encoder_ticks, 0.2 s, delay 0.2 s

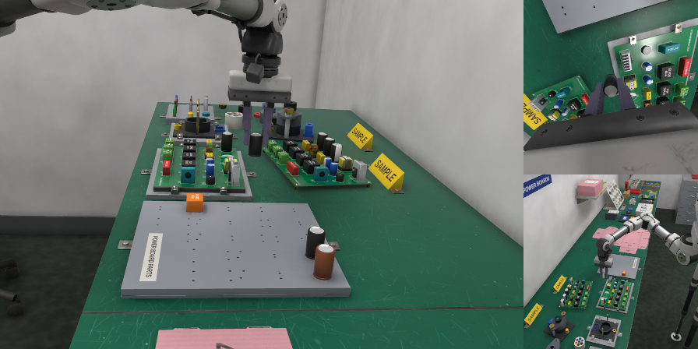R joints 42 106 -97 102 -75 80 -31, 737 79 88, 0 0 -100, -100 1 0, 24. Torso joints 548. Base. Camera 620 -818 342, 14 93 -34, 99 -12 7
2525,3259,949,3214,1193,2964,1693,24,548,0,0,2048

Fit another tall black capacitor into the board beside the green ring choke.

2393,3255,935,3226,1186,2947,1833,0,548,0,0,2048
